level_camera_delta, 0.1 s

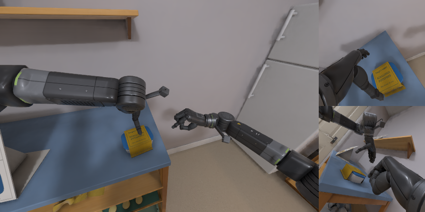R 65 373 374, -83 56 4, -56 -83 3, 0, tips 21 44 80, 18 48 125, 6 44 74, -10 40 67, -22 39 60. L -107 320 358, -3 100 7, 43 8 -90, 96, tips 15 26 115, 21 -119 115, 4 -120 117, -13 -120 113, -28 -114 95. Base. Head 5 28. Camera 1323, -1 57 82, 100 1 0

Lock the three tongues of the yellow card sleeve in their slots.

done
